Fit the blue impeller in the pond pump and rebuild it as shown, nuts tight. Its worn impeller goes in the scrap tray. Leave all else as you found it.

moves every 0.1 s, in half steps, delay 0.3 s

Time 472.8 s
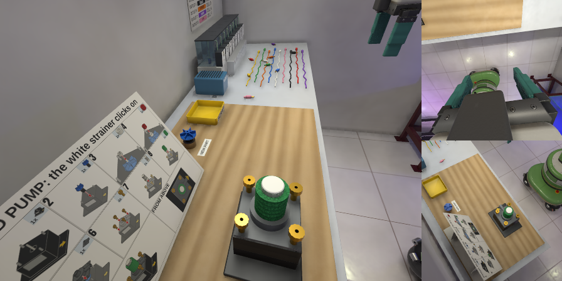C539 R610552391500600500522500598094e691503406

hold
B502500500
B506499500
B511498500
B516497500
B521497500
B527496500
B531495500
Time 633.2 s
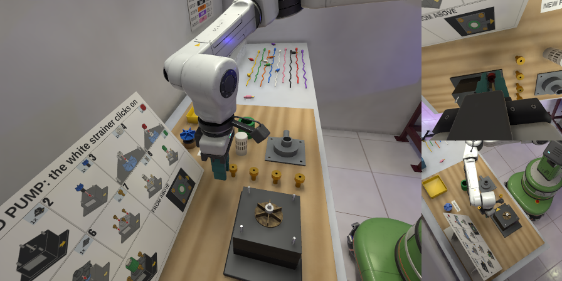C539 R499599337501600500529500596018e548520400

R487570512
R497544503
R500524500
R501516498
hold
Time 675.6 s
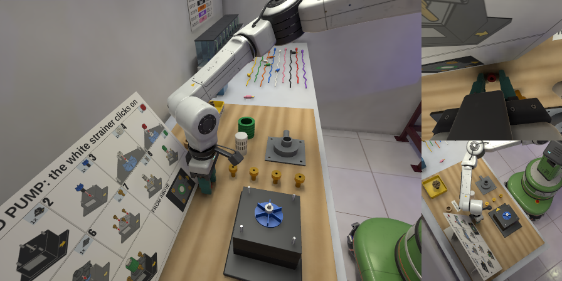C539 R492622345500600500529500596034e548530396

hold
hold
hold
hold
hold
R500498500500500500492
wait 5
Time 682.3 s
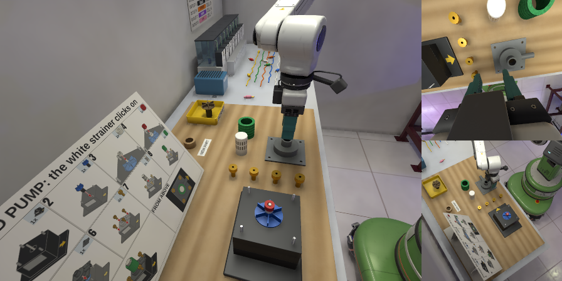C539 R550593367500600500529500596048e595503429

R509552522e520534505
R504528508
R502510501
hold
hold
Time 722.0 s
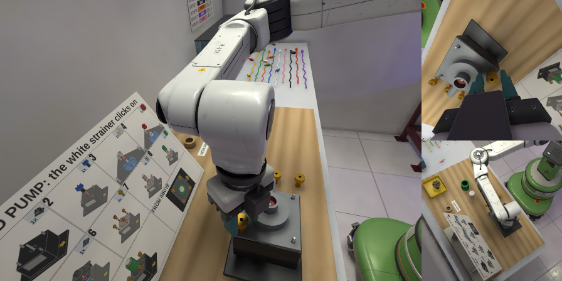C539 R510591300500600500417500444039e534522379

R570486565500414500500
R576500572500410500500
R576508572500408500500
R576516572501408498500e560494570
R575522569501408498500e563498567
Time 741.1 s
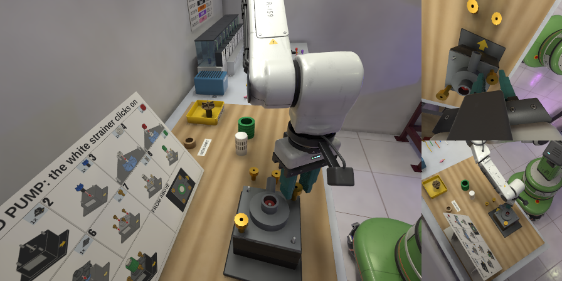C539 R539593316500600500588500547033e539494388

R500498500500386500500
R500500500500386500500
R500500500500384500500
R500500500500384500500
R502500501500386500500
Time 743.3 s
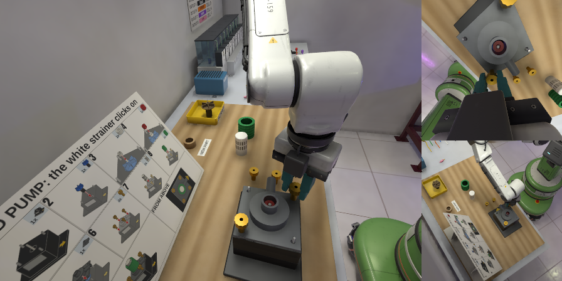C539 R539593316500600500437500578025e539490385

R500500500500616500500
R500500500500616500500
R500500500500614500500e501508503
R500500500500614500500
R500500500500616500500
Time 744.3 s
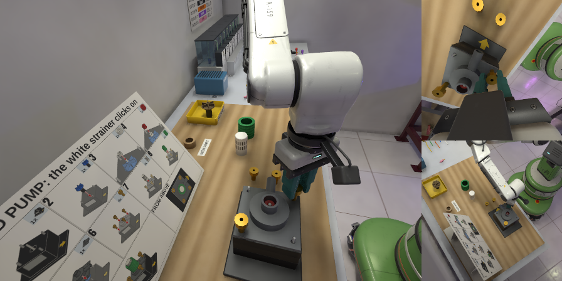C539 R539593316500600500598500517025e540496389

R500500500500614500500
R500500500500614500500
R500500500500616500500
R500500500500616500500
R498500499500614500500
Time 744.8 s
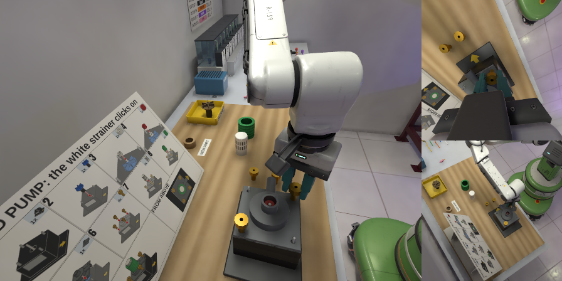C539 R539593316500600500572500431025e540500391

R498500499500614500500
R498500499500616500500
R500500500500616500500
R500500500500614500500
R500500500500590500500
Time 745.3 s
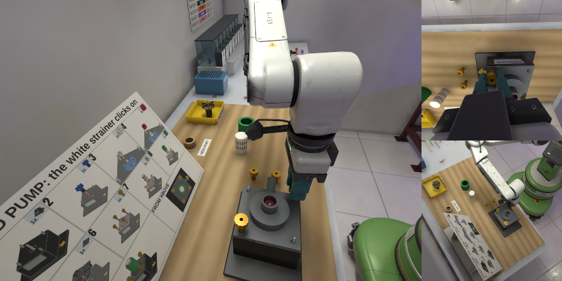C539 R539594316500600500466500406025e542506393

R500498500500546500500
hold
hold
R500498500500500500510
R500498500500500500508
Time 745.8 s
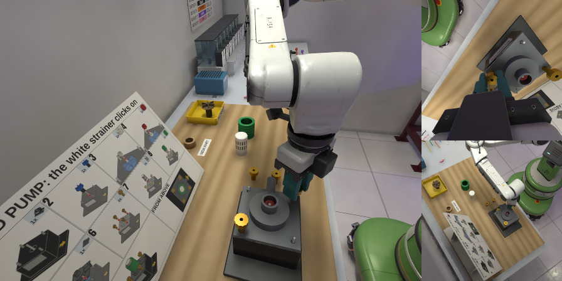C539 R539594316500600500418500443025e543510395

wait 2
R500500500
hold
R500500500500492500500
R500498500500454500500
R500498500500412500500
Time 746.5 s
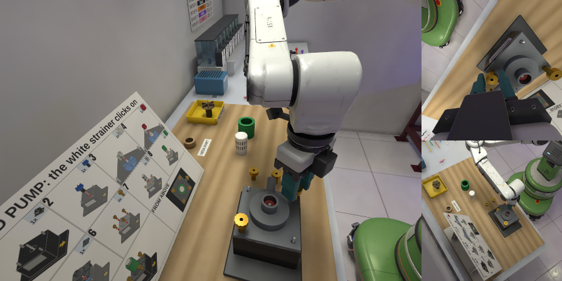C539 R539593316500600500418500443033e543510395

R500500500500390500500
R500500500500386500500
R502500501500384500500
R503498499500384500500
R500500500500386500500
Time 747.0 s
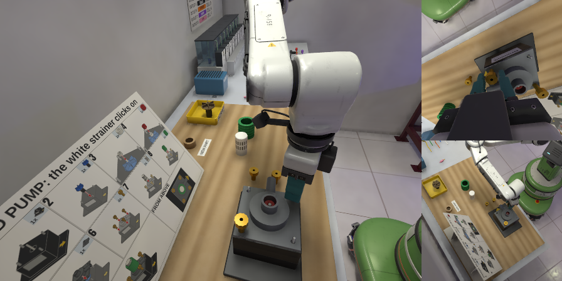C539 R539594316500600500468500405033e542506393

R500500500500386500500
R500500500500386500500
R500498500500384500500
R500498500500384500500
R500498500500386500500
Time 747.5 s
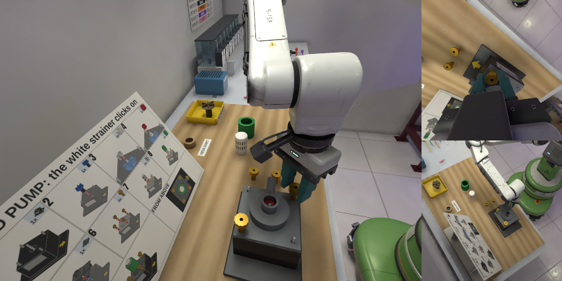C539 R539594316500600500557500418033e541501391

R500500500500386500500
R502500501501386498500
R500500500501386498500
R500498500500384500500
R500498500500384500500
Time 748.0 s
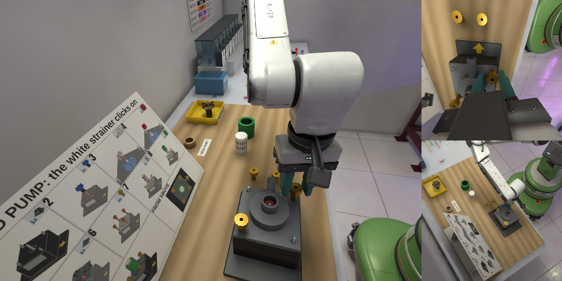C539 R539594316500600500598500518033e539496389

R500500500500386500500
R500500500500386500500
R502500501500386500500
R503498499501384498500
R500498500501384498500
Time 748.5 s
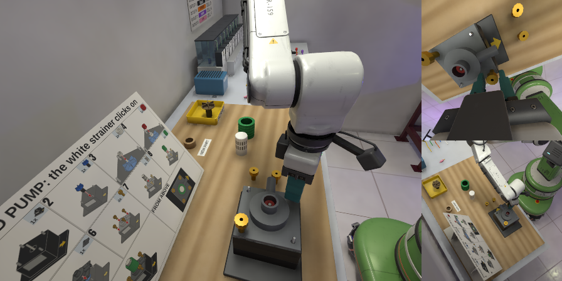C539 R539594316500600500534500594033e539492387

R498500499500386500500e497484490
R500500500500394500500
R500500500500432500500
R500500500500474500500
hold
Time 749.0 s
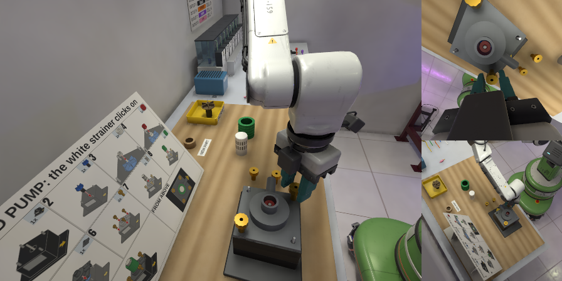C539 R539594316500600500436500577033e538489384

R500498500500500500479
hold
hold
hold
hold
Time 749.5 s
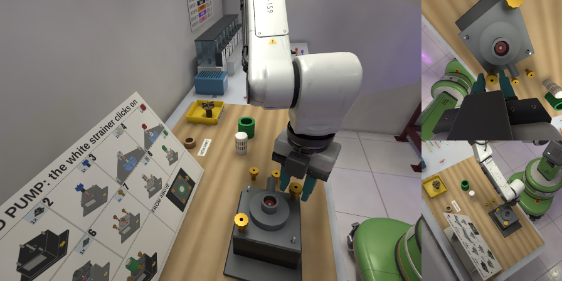C539 R539593316500600500422500562033e538489384

hold
R500500500
hold
R500500500500508500500
R500500500500546500500
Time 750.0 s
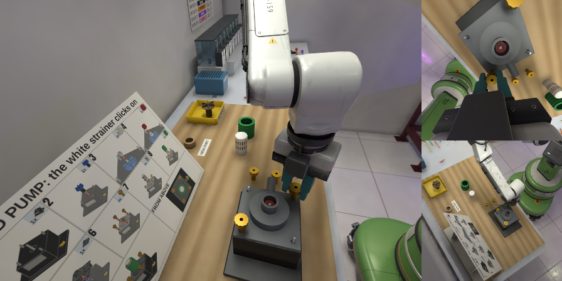C539 R539593316500600500422500562024e538489384

R500500500500588500500
R500500500500610500500
R500500500500614500500
R500500500500614500500
R500500500500614500500
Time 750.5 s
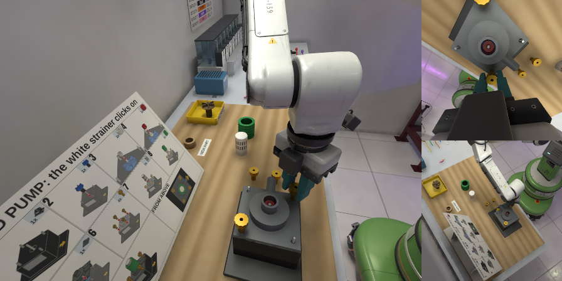C539 R539593316500600500454500589024e538489385

R500500500500616500500
R500500500500616500500
R500500500500614500500
R501500498500614500500
R501500498500616500500
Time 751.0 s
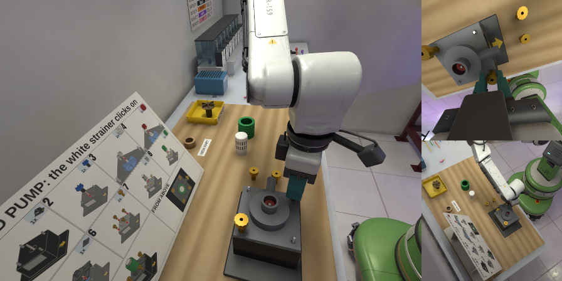C539 R539593316500600500554500584024e539493387

R501500498500616500500
R501500498500614500500
R501500498500614500500
R501500498500616500500
R498500499500616500500
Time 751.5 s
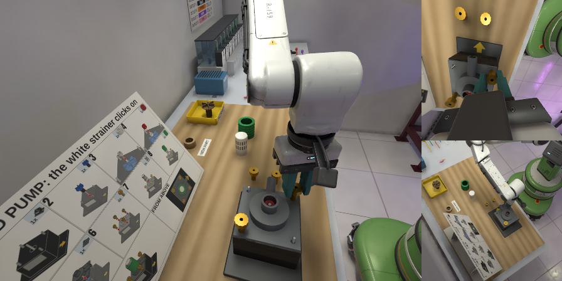C539 R539594316500600500600500496024e540496389

R498500499500614500500
R498500499500614500500
R498500499499616502500
R498500499499616502500
R498500499500616500500
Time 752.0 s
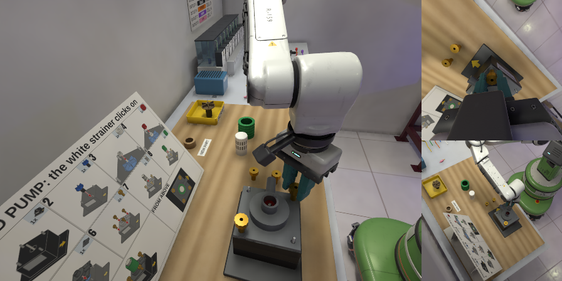C539 R539594316500600500548500412024e541501391

R498500499500612500500
R498500499500594500500
R500500500500570500500
R500500500500538500500
R501500498500514500500
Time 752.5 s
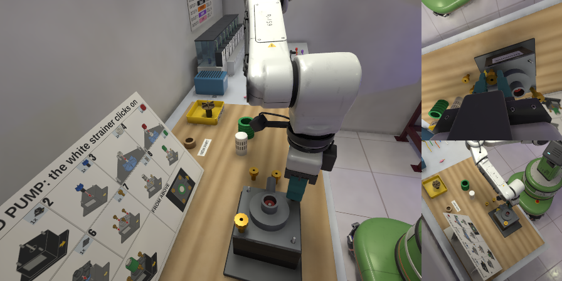C539 R539594316500600500451500413025e542507394

hold
hold
R501500498500542500500
R501500498500580500500e502512505
R500500500500564500500
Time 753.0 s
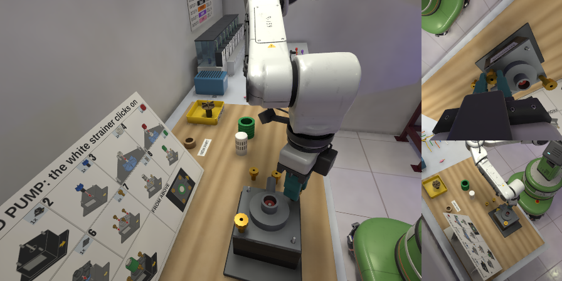C539 R539594316500600500431500427024e542509394

hold
hold
hold
R500500500500504500516
hold
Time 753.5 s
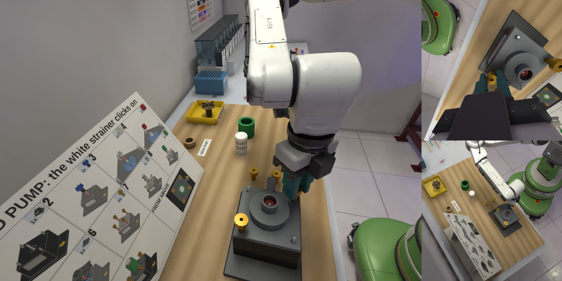C539 R539594316500600500410500457023e543511395

hold
hold
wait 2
R500500500500502500500
hold
hold
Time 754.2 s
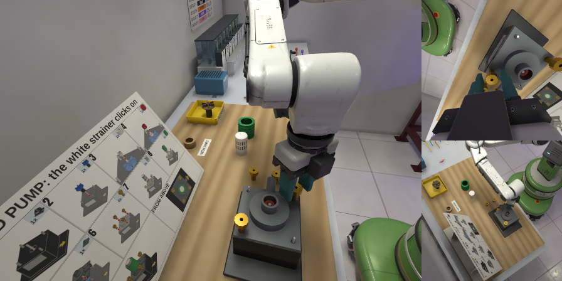C539 R539594316500600500409500458039e543511395

hold
R500480500
R499464502500496500500
R493462519500470500500
R485472535500442500500
R476484555500422500500
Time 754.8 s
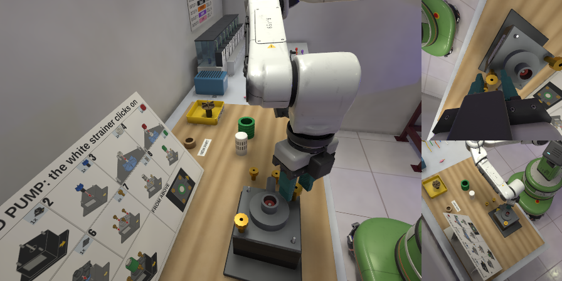C539 R539591316500600500409500459039e543508395

R470496566500410500500
R470508572500404500500
R471518570500402500500
R471526568500402500500
R470534566500402500500
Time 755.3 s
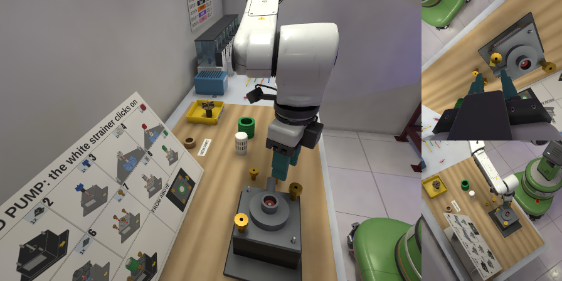C539 R534586327500600500442500419039e550502403

R474546561499400502500
R477556551499398502500
R484564539500400500500
R489568524500406500500
R496556511500434500500
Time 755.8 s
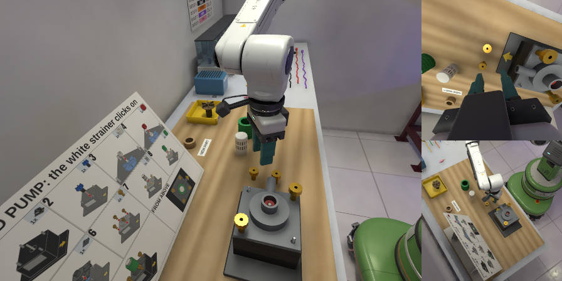C539 R526596345500600500536500407039e561504413

R499534504500470500500
R499514502
hold
R501500498
hold
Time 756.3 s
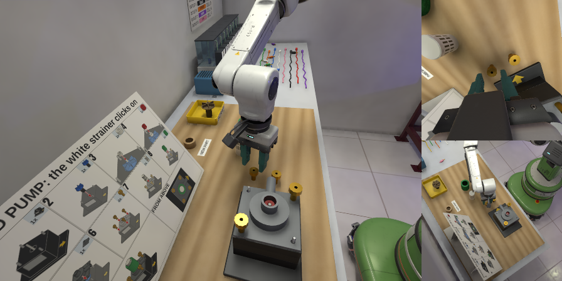C539 R524609350501600500580500440039e560510412

hold
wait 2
R500512500
R500524500
R501530498
R500528500
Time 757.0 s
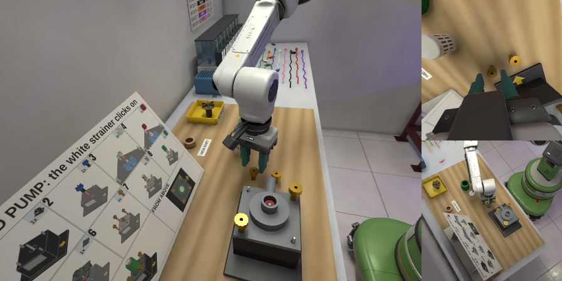C539 R524610350500600500580500440039e560510412

R502518501
hold
hold
R500498500499500502472
hold
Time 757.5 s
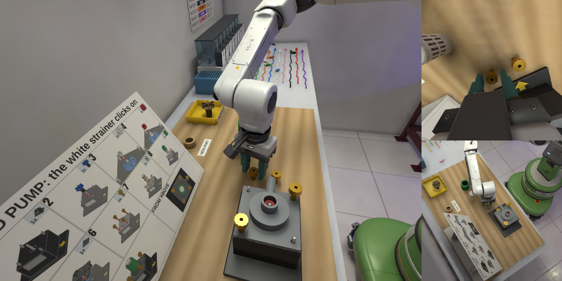C539 R524616350501600500580499440039e559515411

hold
hold
R500500500
hold
hold
hold
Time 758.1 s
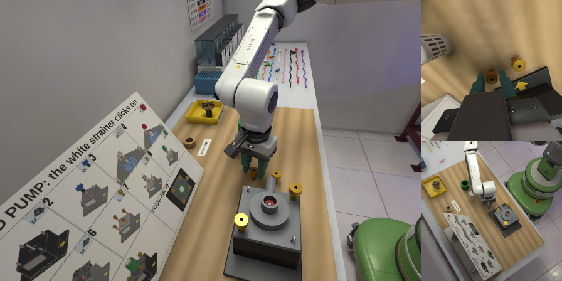C539 R524616350500600500580500440026e560515411

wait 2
R500494500
R500484500502494501500
R499468497500462500500
R498454493500428500500
R498446489501406498500
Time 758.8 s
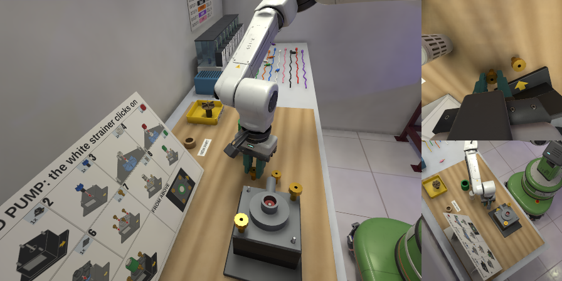C539 R524615350500600500581500442025e560514411

R497444484501398498500
R495446477500396500500
R493450472500396500500
R491452467500394500500
R489454464500394500500
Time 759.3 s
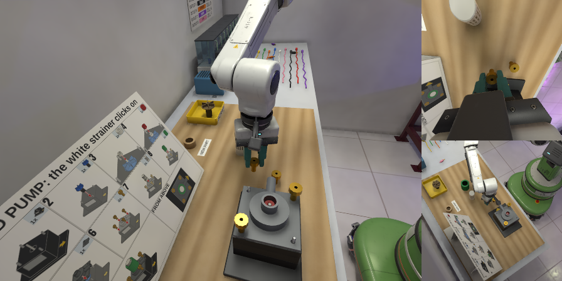C539 R523602346500600500598500518025e557501409

R489458460500396500500
R488462457500396500500
R486466455501394498500
R487468453500394500500
R486474450500396500500
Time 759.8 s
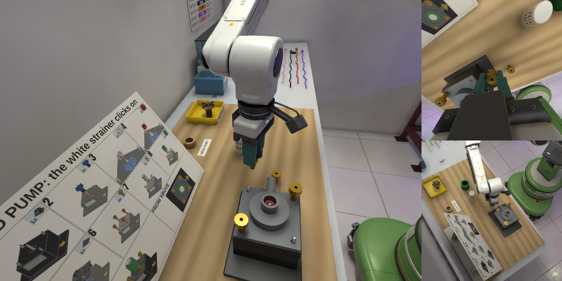C539 R521590337500600500542500591025e552494403

R486480450500402500500
R489494460500418500500
R493504472500440500500
R497512486500468500500
R499514496500488500500
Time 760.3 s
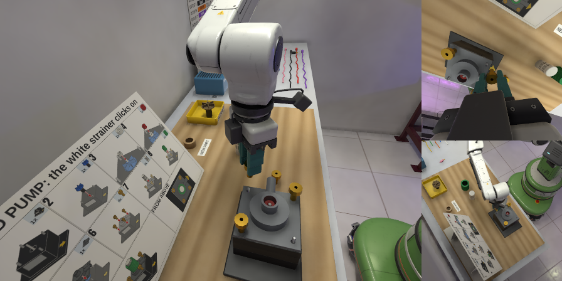C539 R517585324500600500456500590025e545494395

hold
hold
R500500500
hold
hold
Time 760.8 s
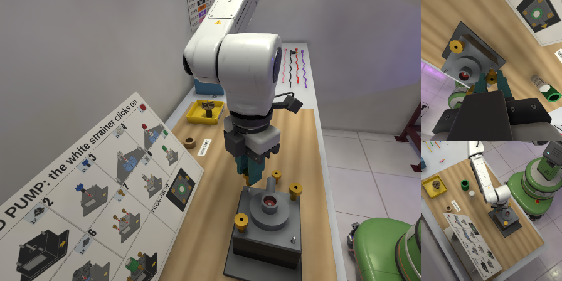C539 R517587323500600500443500582025e543496394

R500506500
R500512500
R500518500
R502518501
R503518499
R501516498
R500510500
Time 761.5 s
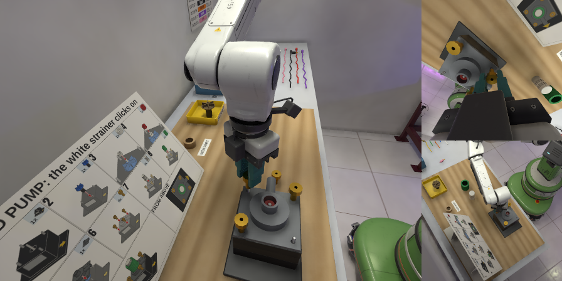C539 R517591323500600500443500582025e543498393

hold
hold
R500504500500546500500
R500504500500592500500
R500504500499614502500
R500504500499616502500
